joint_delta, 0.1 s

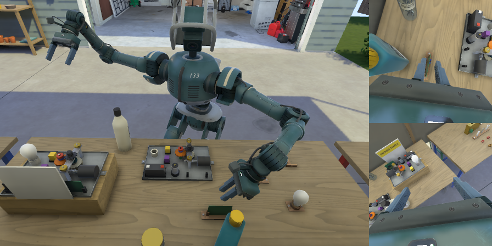R joints 108 85 -56 100 -88 94 -169, 426 -467 408, 72 7 -69, 10 -100 0, 110. L joints 79 73 -71 85 -69 77 -50, 510 383 150, 27 -47 -84, -87 -49 0, 23. Torso joints 319. Base. Camera 917 448 743, -69 -38 -61, -49 87 2

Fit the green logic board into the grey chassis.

R500501500501500499500500 L483510456504511447471500 B500500500
